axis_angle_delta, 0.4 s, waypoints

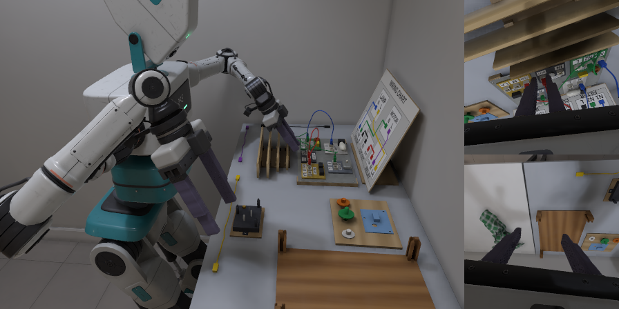R 344 -395 277, 43 -6 -90, 13 99 0, 89. L 463 281 80, 54 5 -84, 8 99 11, 19. Base. Camera 489 -945 699, -18 86 -47, 98 18 -5

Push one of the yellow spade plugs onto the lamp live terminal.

right position: 0.0 0.0 0.0
left position: -2.7 -1.7 3.2; rotation: 0.51 0.66 -0.55 21.0; gripper: 2.9
base: 0.0 0.0 0.0
